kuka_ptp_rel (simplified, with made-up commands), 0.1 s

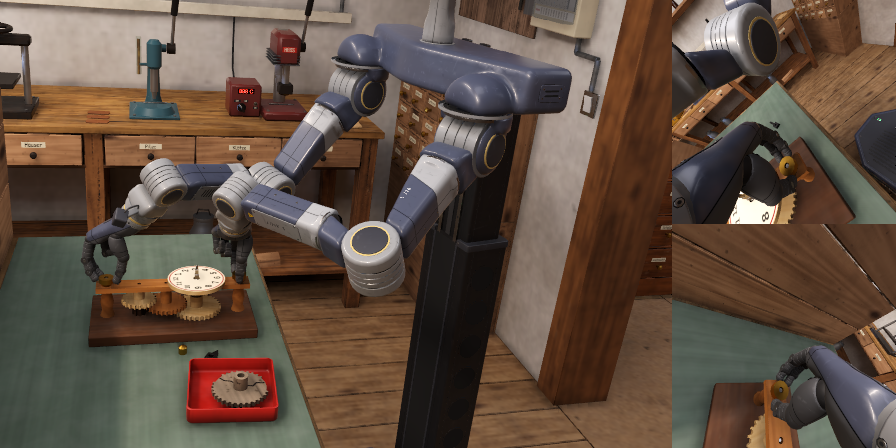R joints -12 51 -18 52 -20 -87 66, 655 -105 121, 0 0 -100, 73 -68 0, 26, tips 15 27 124, 24 68 125, 6 68 125, -9 41 58, -22 40 52. L joints 21 62 -85 84 90 -67 -52, 405 -52 119, 0 0 -100, 29 96 0, 25, tips 15 -27 124, 24 -68 126, 6 -67 125, -9 -41 57, -22 -40 52. Torso joints 693. Base. Camera 870 1187 777, -44 -81 -38, -89 45 9

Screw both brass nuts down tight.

R: PTP_REL {A1 2.61, A2 -2.12, A3 -0.24, A4 3.59, A5 4.43, A6 3.91, A7 -10.35}
R: GRIP(30.3)
L: PTP_REL {A1 1.96, A2 -0.96, A3 -1.40, A4 3.91, A5 -7.34, A6 2.51, A7 12.40}
L: GRIP(29.0)
